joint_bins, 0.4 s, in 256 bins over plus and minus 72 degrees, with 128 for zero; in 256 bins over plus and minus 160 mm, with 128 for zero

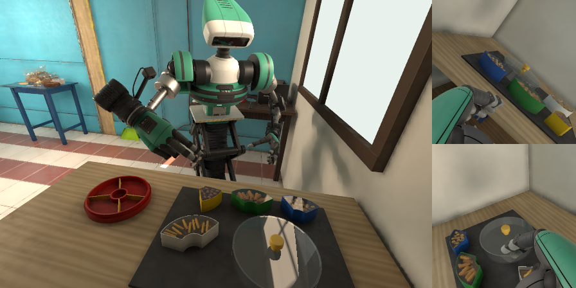R joints 53 37 -3 79 81 -91 9, 583 -265 221, -20 66 -73, 96 29 0, 95, tips 15 -9 124, 24 100 126, 6 103 125, -10 40 66, -21 39 61. L joints -18 41 -16 132 27 -11 79, 401 66 71, 26 -93 -26, -96 -26 -1, 96, tips 15 12 123, 21 -106 124, 4 -106 125, -13 -107 122, -28 -104 102. Torso joints 211. Base. Camera 1055 -333 467, -85 27 -44, 29 96 3

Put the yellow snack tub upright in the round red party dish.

120 131 123 138 116 135 122 211 128 134 129 128 125 128 128 124 128 128 128 127 128 128 127 128 128 128 128 128 128 128 255 128 128 128 128 128 128 128 128 128 128 128 128 128 128 128 128 128 128 128
